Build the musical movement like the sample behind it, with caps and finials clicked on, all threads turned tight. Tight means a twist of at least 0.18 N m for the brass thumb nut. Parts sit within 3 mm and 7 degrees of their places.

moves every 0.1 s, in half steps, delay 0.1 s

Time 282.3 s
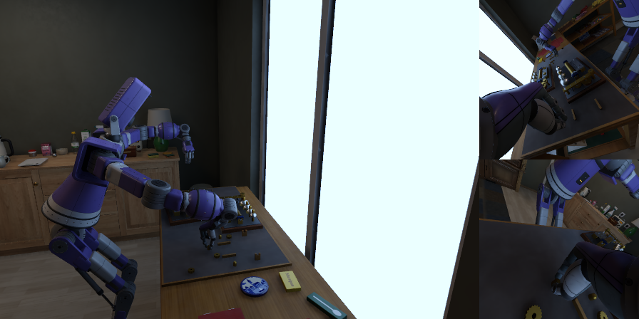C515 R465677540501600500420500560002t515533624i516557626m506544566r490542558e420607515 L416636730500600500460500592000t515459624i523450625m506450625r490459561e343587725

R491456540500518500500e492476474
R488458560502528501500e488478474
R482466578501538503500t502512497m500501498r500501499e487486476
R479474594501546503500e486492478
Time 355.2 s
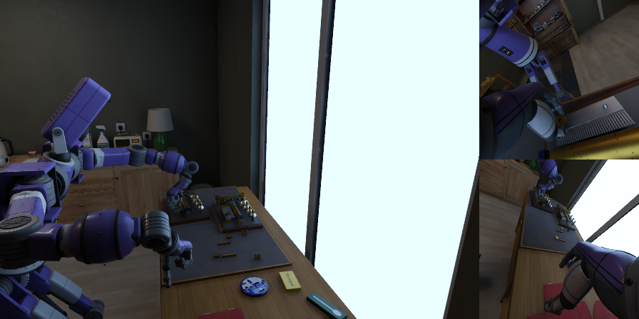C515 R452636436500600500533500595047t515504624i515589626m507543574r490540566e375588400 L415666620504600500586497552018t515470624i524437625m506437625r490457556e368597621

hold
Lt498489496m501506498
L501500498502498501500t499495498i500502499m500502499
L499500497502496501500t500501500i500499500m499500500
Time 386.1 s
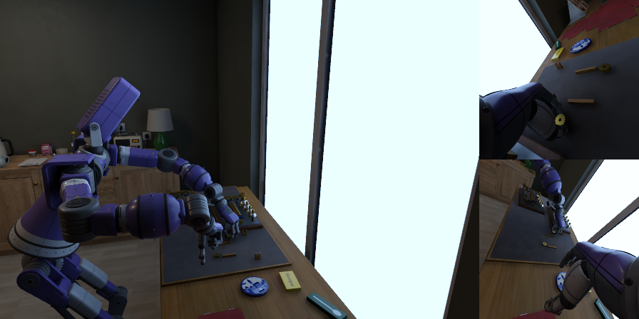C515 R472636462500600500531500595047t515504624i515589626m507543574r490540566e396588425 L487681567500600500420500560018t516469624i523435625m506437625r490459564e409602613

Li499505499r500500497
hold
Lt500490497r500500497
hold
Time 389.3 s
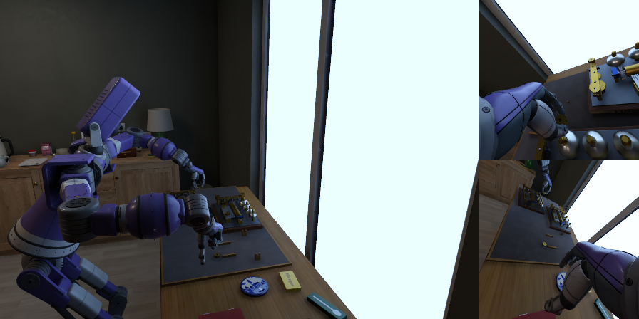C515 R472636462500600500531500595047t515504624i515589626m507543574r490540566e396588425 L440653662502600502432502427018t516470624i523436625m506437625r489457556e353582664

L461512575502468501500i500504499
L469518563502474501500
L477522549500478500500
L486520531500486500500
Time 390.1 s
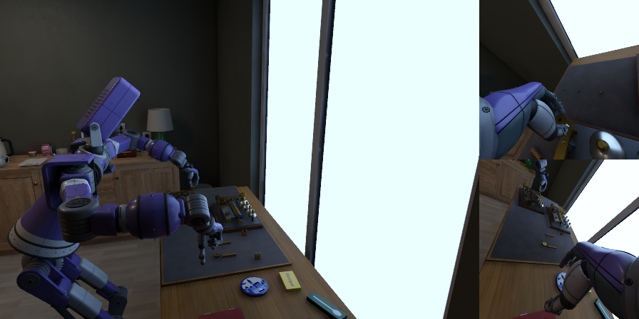C515 R472636462500600500531500595047t515504624i515589626m507543574r490540566e396588425 L430659681501600502454503411018t516469624i524436625m506437625r489457556e347586665

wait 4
L498502499501498498500
L498504499
L498510499503500499500
L498512499
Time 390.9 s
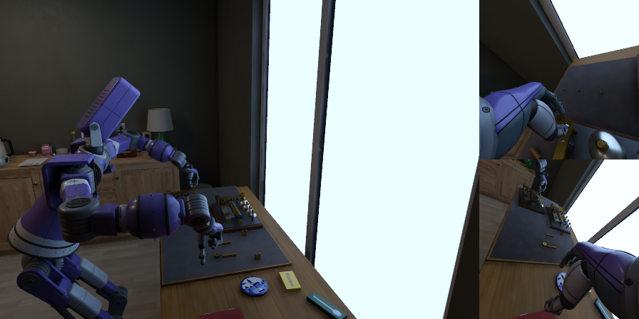C515 R472636462500600500531500595047t515504624i515589626m507543574r490540566e396588425 L430659680502600503455503411018t516469624i524436625m506437625r489457556e347586665

L498512499
L500508500
L500504500
hold
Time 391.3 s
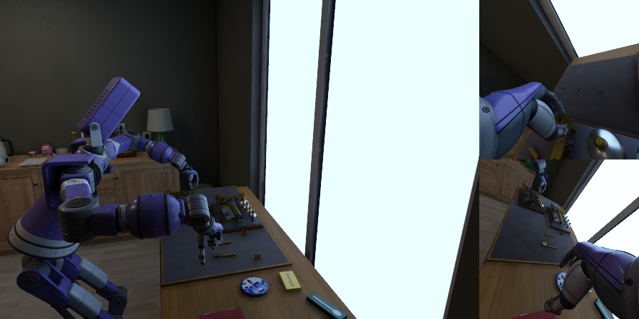C515 R472636462500600500531500595047t515504624i515589626m507543574r490540566e396588425 L430662680502600504455504411018t516469624i524436625m506437625r489457556e348587665

hold
L500502500
L500504500
L500506500
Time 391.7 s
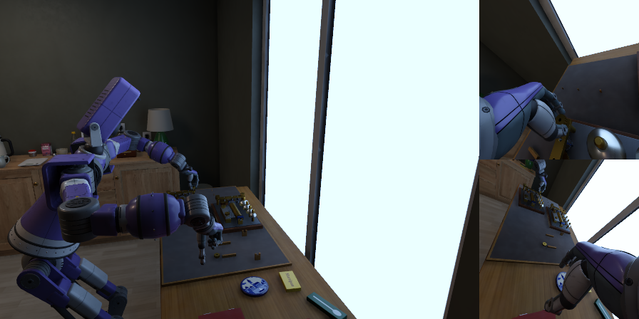C515 R472636462500600500531500595047t515504624i515589626m507543574r490540566e396588425 L430662680502600504455504411018t516469624i524436625m506437625r489457556e348587665

L500506500
L500504500
hold
hold
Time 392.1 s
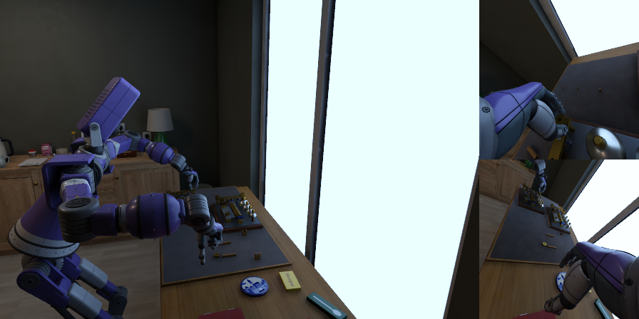C515 R472636462500600500531500595047t515504624i515589626m507543574r490540566e396588425 L430663680502600504455504411018t515469624i524436625m506437625r489457556e348587665

L500500500500538500500
L500500500501576503500
L500500500501586503500
L500502500501584503500t501488497i499506499m500508497
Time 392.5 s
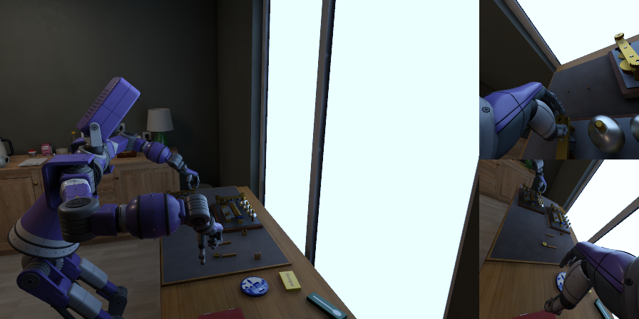C515 R472636462500600500531500595047t515504624i515589626m507543574r490540566e396588425 L430663680502600503426503433018t515469624i524436625m506437625r489457556e342588666

L500502500501574503500t501486496i499507498
L500500500502564501500
L500500500502558501500
L500502500503558503500
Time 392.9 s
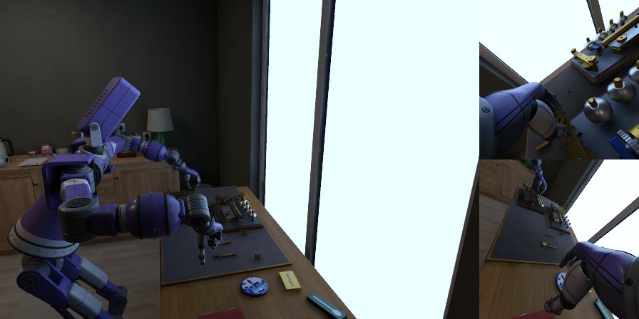C515 R472636462500600500531500595047t515504624i515589626m507543574r490540566e396588425 L430663680502600503402503479017t516469624i524437625m506437625r489457556e336588666

L500500500503560503500
L500500500501558503500t500488497i499505499e521516498
L502502501501566503500t500486496i498506498
L500502500501580503500
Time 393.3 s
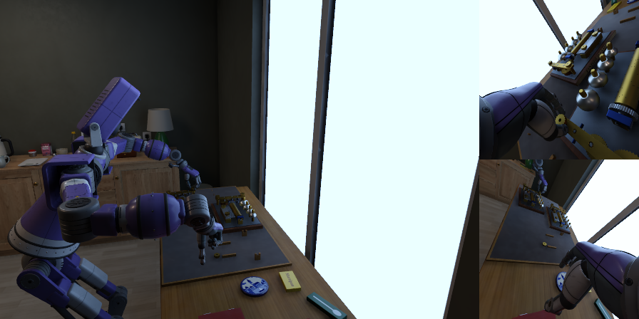C515 R472636462500600500531500595047t515504624i515589626m507543574r490540566e396588425 L430663681501600504402500522017t516469624i524437625m506437625r489457556e339590666

L500500500502570501500t499486496
L501500498500538500500
hold
Lt499487496i500505499m501506498
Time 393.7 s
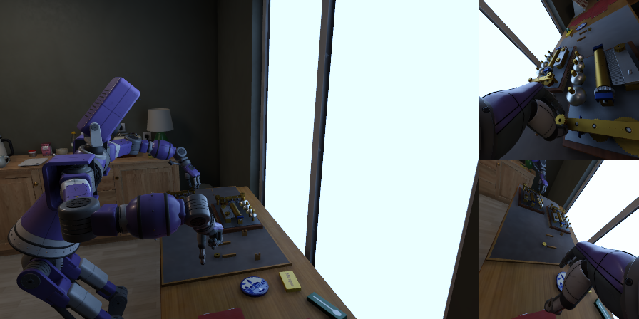C515 R473636462500600500531500595047t515504624i515589626m507543574r490540566e396588425 L430663681502600503419500558017t516470624i523437624m506438625r489457556e348593665

Lt499489497m501505498
Lt499494499i500502500m500503499
L500500500500498500500t501500500i499500500m499500500
L500500500500496500500t501500500i499499500m499499500
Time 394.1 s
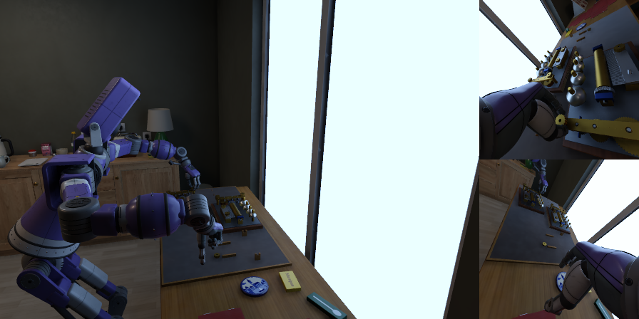C515 R472636462500600500531500595047t515504624i515589626m507543574r490540566e396588425 L430663681502600504418500558018t516471625i524437625m506437625r489457556e349593665

L500502500500496500500t500501500i499498500m500498500
L500502500500492500500t500501500i500497500m500498500
L500500500500484500500t500502500i500497500m500497500
L500500500500468500500t500504500i500496500m500496500
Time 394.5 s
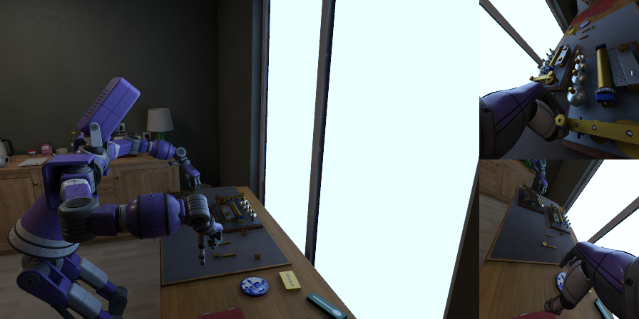C515 R472636462500600500531500595047t515504624i515589626m507543574r490540566e396588425 L430663680502600504415500553023t516472625i523434625m505435626r489457556e348593665

L500500500499450497500t500503500i500499500
L499500502499436497500m500497500r500502504
L500498500499434497500t499501499i501500500r500501505
L501500498499436497500m501499500r501501505
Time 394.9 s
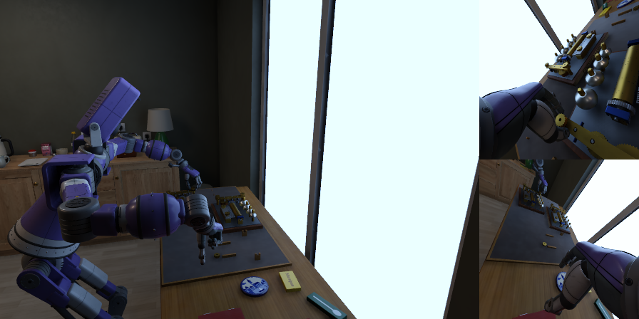C515 R472636462500600500531500595047t515504624i515589626m507543574r490540566e396588425 L430663681501600504401500516029t516475625i523432625m505431625r489458558e340591666

L501500498497440497500r501501505
L501500498497440497500i500499500r500501505
L500500500499436497500r500501504
L499500502499428497500
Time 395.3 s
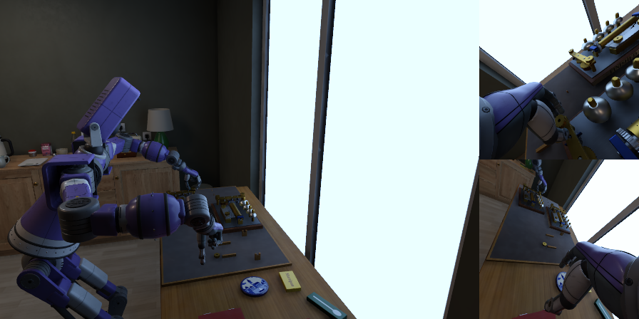C515 R472636462500600500531500595047t515504624i515589626m507543574r490540566e396588425 L430663680502600503404502472030t515476624i524431625m506431626r490459564e336590666

L501498503499424497500e516514499
L504498502500412496500
L502500501500400496500
L502498501498390495500e579508490
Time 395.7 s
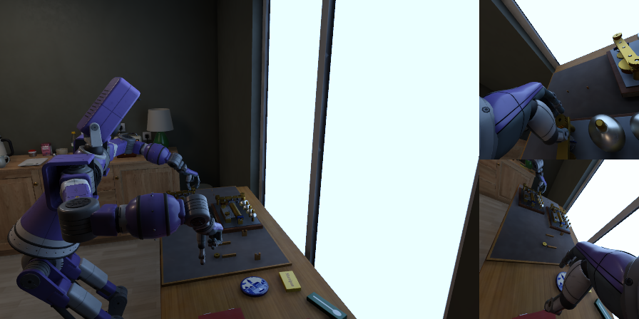C515 R472636462500600500531500595047t515504624i515589626m507543574r490540566e396588425 L430663680502600503438504421030t515476624i524431625m506431626r490459566e340592666

L502500501497390497500
L502500501499388497500
L500502500498388499500m500502500e598510468
L501500498497390497500t500496501i500504501m500505500
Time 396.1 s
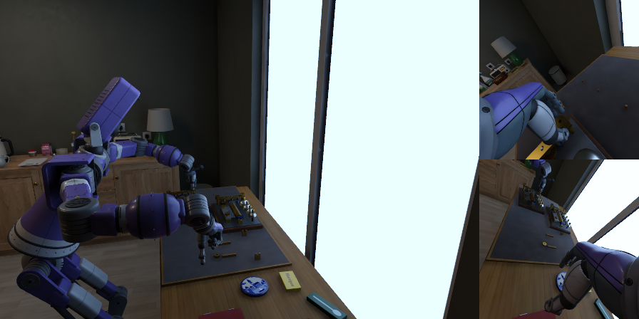C515 R472636462500600500531500595047t515504624i515589626m507543574r490540566e396588425 L430663681503600504517503402030t515476624i524431625m506431626r490459566e358595662

L501498498497392497500m500505500
L499502497498422499500t500496500i500504500m500506500e562510467
Lt500494500i500506500m500505500
Lt500496499i500503499m500502499
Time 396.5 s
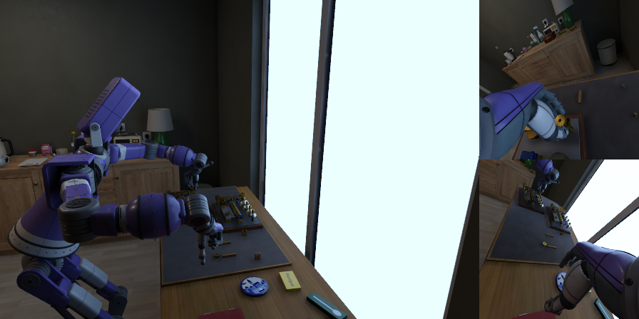C515 R473636462500600500531500595047t515504624i515589626m507543574r490540566e396588425 L430663681502600504573501432022t515472625i524435626m506436626r490459566e375598655

L500500500500504500500t500493498i499504499m500503498r500500498
L500500500500510500500t501491497m500504497r500500497
L500500500499518502500t501490497i499504499m499505498
L500498500501546503500r500500497
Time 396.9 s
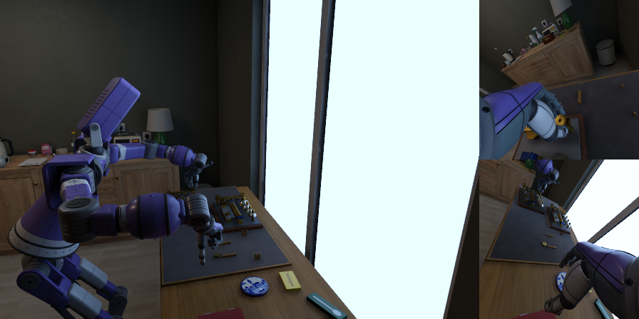C515 R473636462500600500531500595047t515504624i515589626m507543574r490540566e396588425 L430663680502600504569501428019t516471624i523437625m507436625r490459563e375597655

L500498500501580503500t499491498i500505499r500500497
L500498500501600503500i499506498m500506498
L500500500503604503500t499489497r500499497e417480532
L500500500503604503500t499487496i499506498m500507497
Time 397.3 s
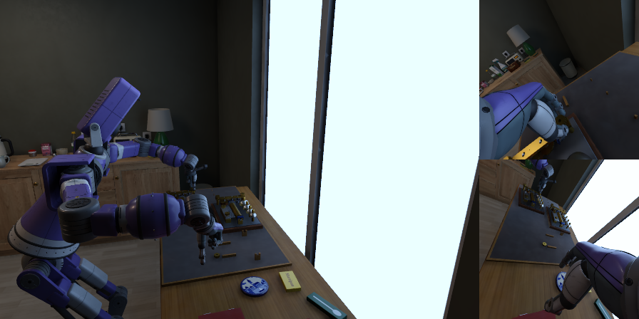C515 R472636462500600500531500595047t515504624i515589626m507543574r490540566e396588425 L431663680502600504516503401018t516471624i524438625m506437625r490459560e363595661

L498498499501606503500t499486496r500499497
L497500501501608503500
L499500502501608503500r500499498
L499498502501594503500t498487496
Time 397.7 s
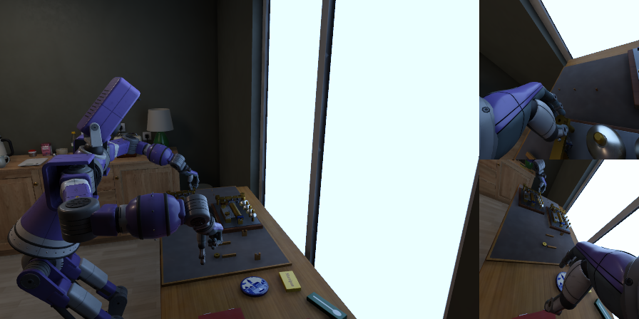C515 R472636462500600500531500595047t515504624i515589626m507543574r490540566e396588425 L430663680502600504440504420017t516470624i524438625m506437625r490458557e345593665

L499498502501582503500
L499500502501572503500
L499500502502568501500
L500498504500562500500
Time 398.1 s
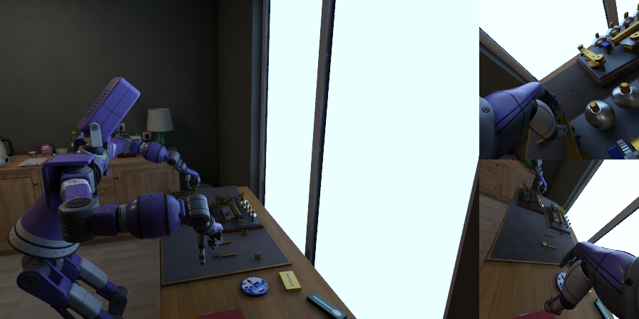C515 R472636462500600500531500595047t515504624i515589626m507543574r490540566e396588425 L430663680501600504405502469017t515470624i524438625m506436625r490457556e336592666

L500498504499560502500e511494501
L501500503501562503500
L503498503502566501500
L503498503501570503500e539524496
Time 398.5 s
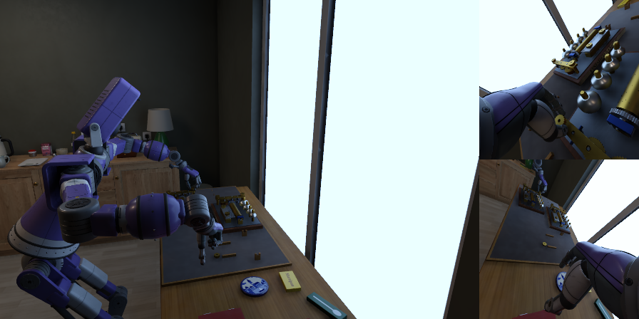C515 R472636462500600500531500595047t515504624i515589626m507543574r490540566e396588425 L430663680501600504401501515017t516470624i524438625m506436625r490457556e338591666

L503498503501558503500
L504498502500532500500
L504498502
hold
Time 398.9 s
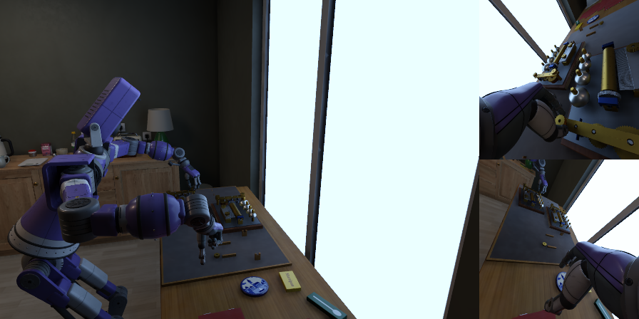C515 R472636462500600500531500595047t515504624i515589626m507543574r490540566e396588425 L430663680502600504412500548018t516470624i524438625m506437625r490457556e344595665

Lt497486496m501506498
Lt498492498i499503499m500504499
L504498502500498500500t500499500i500501500m500501500
L502498501498496499500t500501500i500499500m499499500
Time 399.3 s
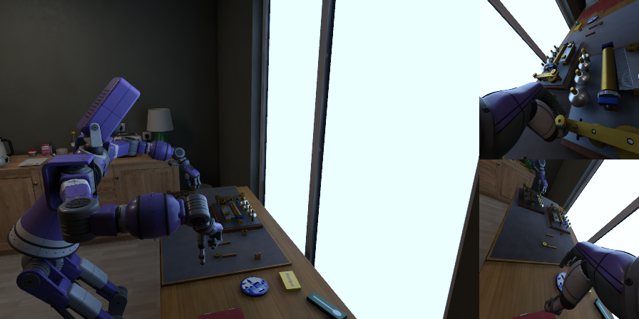C515 R472636462500600500531500595047t515504624i515589626m507543574r490540566e396588425 L430663680502600504412500548018t516471624i524438625m506437625r490457556e344595665

L502500501498494499500t500501500i500498500m500498500
L502500501500490500500t500501500i500497500m500498500
L502500501500486500500t500502500i500497500m500497500
L499500502500474500500t500503500i500497500m500497500
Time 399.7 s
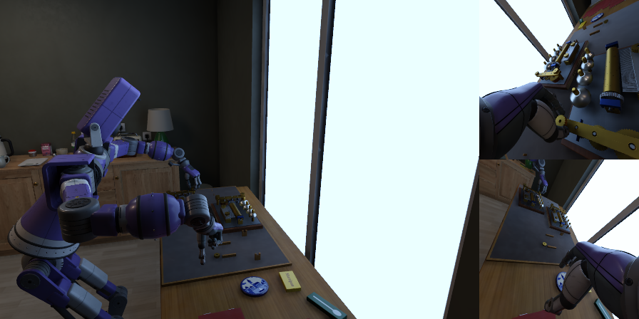C515 R472636462500600500531500595047t515504624i515589626m507543574r490540566e396588425 L430663680502600504410500543023t517473625i524435625m506435625r490457556e344595665

L499500502500456500500t499503499
L500500500499442497500t499501500i500498500m500498500r500501503
L501500498497438497500t499500500i500498500r500501505
L499500497497438497500r500501505
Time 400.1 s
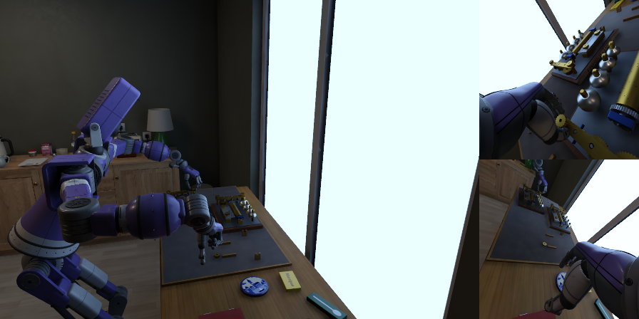C515 R472636462500600500531500595047t515504624i515589626m507543574r490540566e396588425 L430663681502600504400501509029t516476624i524433625m506432625r490458558e338593666

L499500497499438497500r500501506
L500498500499438497500i500499500m501500500r500501505
L502500501499432497500
L502500501497420497500
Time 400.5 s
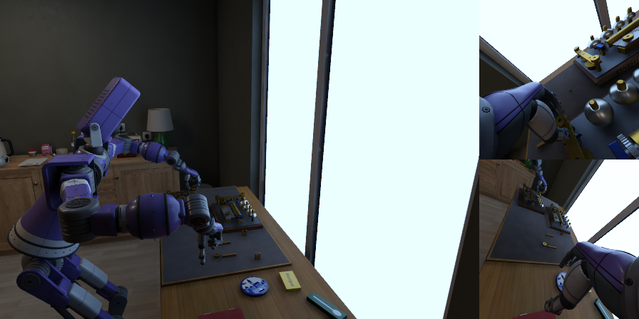C515 R472636462500600500531500595047t515504624i515589626m507543574r490540566e396588425 L430663680501600504407503463029t516476624i524431625m506431625r490459565e335592666

L504500502498410495500r500500501
L501500503500402496500t499500500
L502498501499394497500
L500500500499396497500
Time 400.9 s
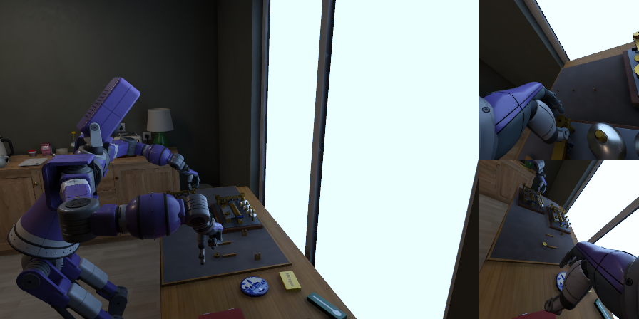C515 R472636462500600500531500595047t515504624i515589626m507543574r490540566e396588425 L430663680502600504452504413030t515476624i524431625m507431625r490460566e342595665

L500502500497392497500e591518478
L500502500497392497500e594510473
L500500500498396499500t500496500i500503500m500504500
L500500500498394499500t500494500i500504500m500505500
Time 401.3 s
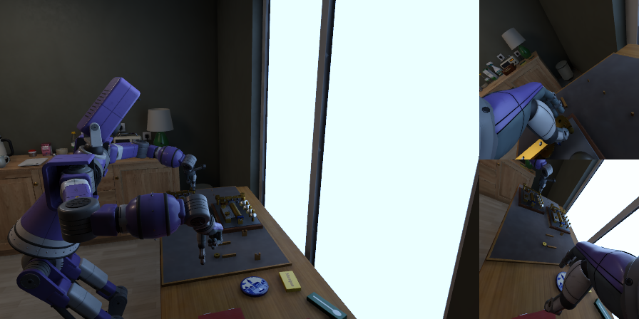C515 R472636462500600500531500595047t515504624i515589626m507543574r490540566e396588425 L431663681503600504529503404030t515476624i524431625m507431625r490460566e360598661

L499502497496408498500i500504500m500505500
L499502497498448499500t500498500i500504500m500505500e541504477
Lt500501500i500504501m500501500
L500500500500502500500t500499499i499500500m500502499
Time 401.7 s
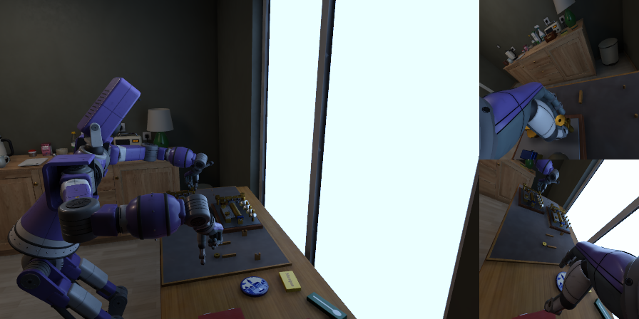C515 R473636462500600500531500595047t515504624i515589626m507543574r490540566e396588425 L430663680502600504573501432021t515472625i524436625m507436626r490460566e375601654

L500500500500508500500t501492498i499501499m499504498r500500499
L500500500500514500500t501487497i499503498m499507497r500500497
L500500500501530503500t501489498m500506498
L500500500501564503500r500500497
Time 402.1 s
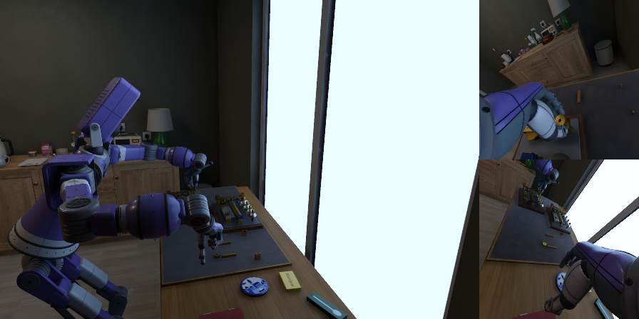C515 R473636462500600500531500595047t515504624i515589626m507543574r490540566e396588425 L430663680502600504567501426018t515470624i523436625m506436625r490459564e374601655

L499500502501592503500t500491498r500500497
L500500500503602503500i500504499e418478535
L500500500503602503500t500489497m499506498r500500497
L500500500501608503500t500487496i499505499m499507497r500499497
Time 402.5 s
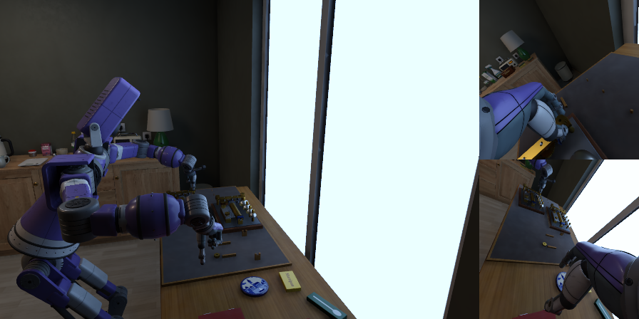C515 R472636462500600500531500595047t515504624i515589626m507543574r490540566e396588425 L430663680502600504507504400018t515470625i524437625m507436626r490459561e361598661

L500500500501608503500t500486496
L499500502503606503500r500499497
L501500503503600503500
L502500501501586503500r500499498
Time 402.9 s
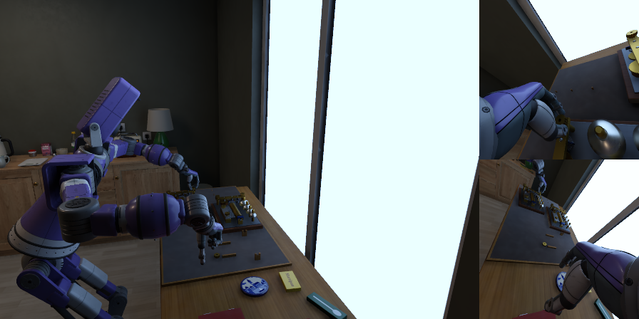C515 R472636462500600500531500595047t515504624i515589626m507543574r490540566e396588425 L430663680501600504433504426018t515469624i523436625m506437625r490458557e342595665

L502500501499576502500
L501500503499572502500
L501500503502566501500
L501500503502562501500e506494501
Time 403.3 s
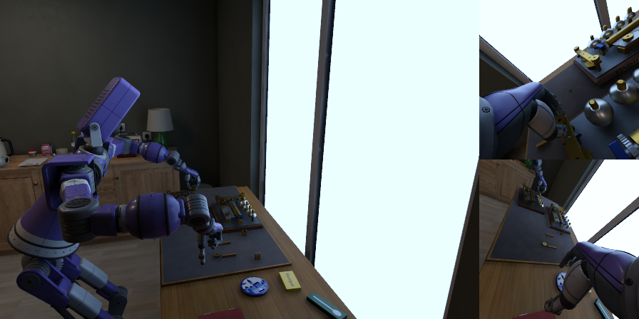C515 R472636462500600500531500595047t515504624i515589626m507543574r490540566e396588425 L430663680501600503403502475018t515469624i523437625m506437625r490457556e335593666

L502500501501562503500
L502500501503566503500t499487496r500499500
L502500501503570503500
L502500501501568503500
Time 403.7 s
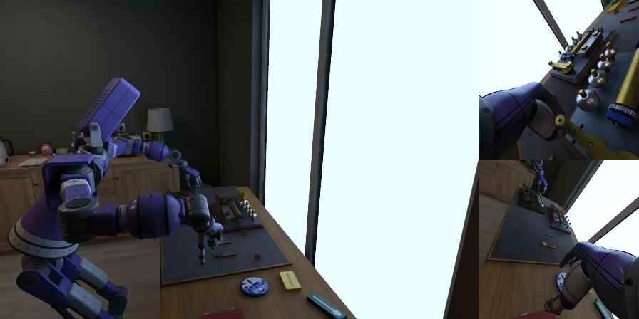C515 R472636462500600500531500595047t515504624i515589626m507543574r490540566e396588425 L430663680501600504403500522018t515470624i523437625m506437625r490457556e338593666

L502500501500544500500
L503500499500516500500
Lt497486496
hold
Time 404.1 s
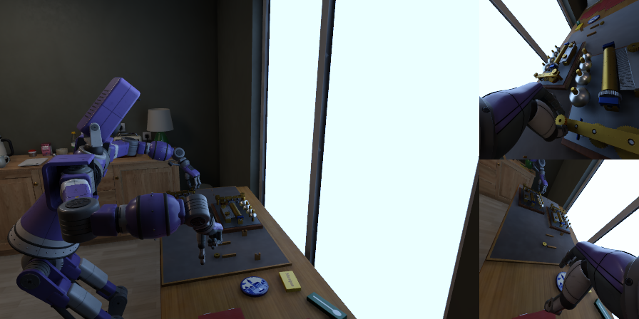C515 R472636462500600500531500595047t515504624i515589626m507543574r490540566e396588425 L430663680503600504412500547018t515470624i523437625m506437625r490457556e344595665

Lt498490497i500503499m500504498
Lt500496499i500501499m500502499
L502500501500498500500t501500500i500499500m500499500
L502500501500496500500t501501500i500498500m500499500
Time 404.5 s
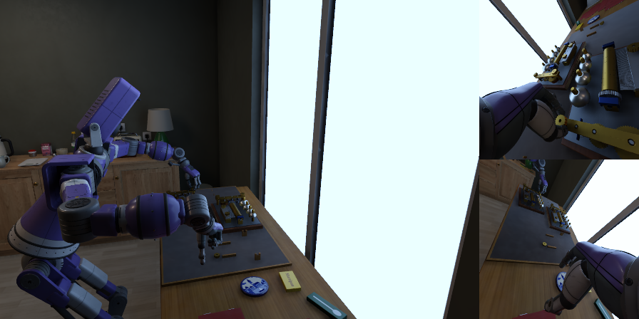C515 R472636462500600500531500595047t515504624i515589626m507543574r490540566e396588425 L430663680503600504412500547019t515471625i524437625m506437625r490457556e344595665

L501500498499494502500t500501499i500498500m500497500
L501500498499488502500t499502499i500497500m500497500
L500502500500480500500t499503500i500496500m500496500
L497502501500462500500t499503500i500498500m500497500
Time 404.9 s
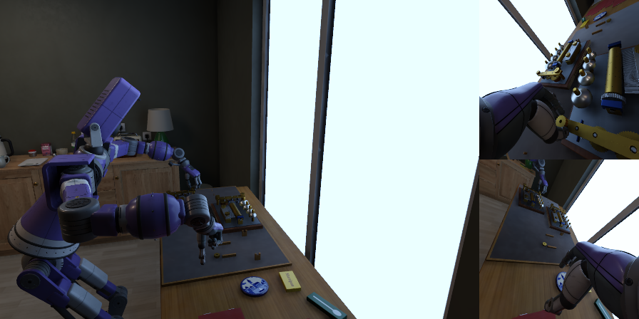C515 R472636462500600500531500595047t515504624i515589626m507543574r490540566e396588425 L431663681502600504408500540025t516474624i524434625m506434625r490457556e343595665

L498500499498444499500t500502500i500499500m500497500r500501501
L500498500499434497500i500499500r500502505
L501500498499434497500r500501505
L501500498497436497500r500501505
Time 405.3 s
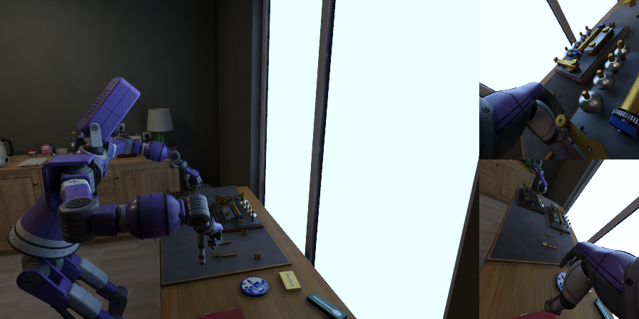C515 R472636462500600500531500595047t515504624i515589626m507543574r490540566e396588425 L430663681501600504400501499030t515476624i524432625m506431625r490458559e337593666

L500500500497436497500r500501505
L500500500499432497500r500501504
L502500501500420496500r500501503
L502500501500412496500r500501502
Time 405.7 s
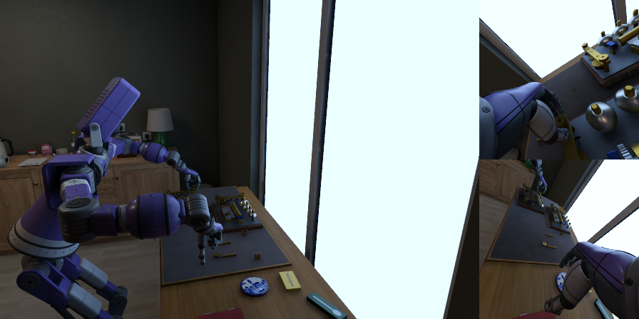C515 R472636462500600500531500595047t515504624i515589626m507543574r490540566e396588425 L430663680501600503413503451030t515476624i524431625m506431625r490459564e336593666

L501500503499404497500
L501500503499398497500
L502500501497394497500
L500500500497392497500
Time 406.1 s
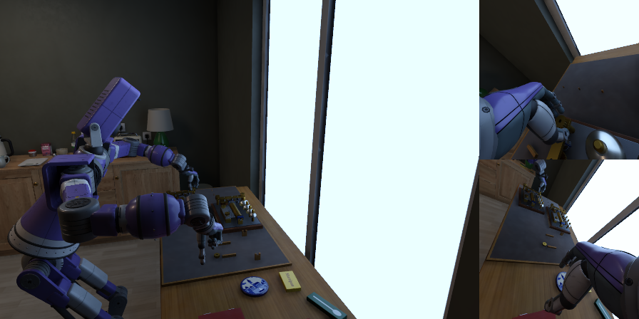C515 R472636462500600500531500595047t515504624i515589626m507543574r490540566e396588425 L430663681502600503468504405030t515476624i524431625m506431625r490460566e346596665

L500500500499394497500
L499502497498394499500t500497500i500501500m501503500e593516466
L499502497496394498500t500496500i500504500m501504500
L500500500498406499500i500503500m500505500
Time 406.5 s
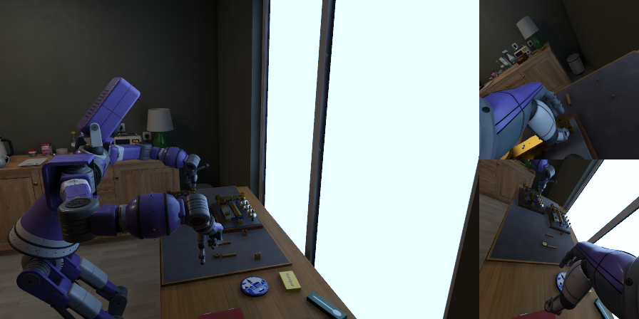C515 R472636462501600500531500595047t515504624i515589626m507543574r490540566e396588425 L430663681503600504546502411028t515475624i524432625m506432625r490460566e365601659

L499502497498446499500t499496500i500503500m500505500
Li500503500m500505500
L500500500500502500500t500497501i500503501m500500499
L500500500501508503500t500501500i500503500m500499499
